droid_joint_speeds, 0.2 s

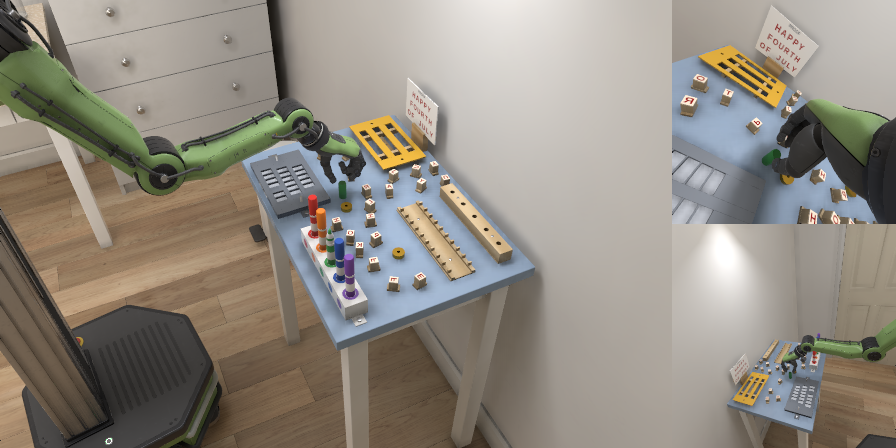R joints 27 6 70 -61 9, 641 -226 64, 0 0 -100, 98 -18 0, 27, tips 15 26 124, 24 68 125, 6 68 125, -10 40 65. Torso joints 777. Base. Camera 102 -1155 927, 35 64 -69, 85 -52 -4

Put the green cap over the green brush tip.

[0.01, -0.01, -0.04, 0.03, -0.01, 0.72, 0.000, 0.000, 0.000, 0.000, 0.000, 0.000, 0.000, 0.000, 0.000, 0.000, 0.000, 0.000, 0.000, 0.000, 0.000, 0.00]
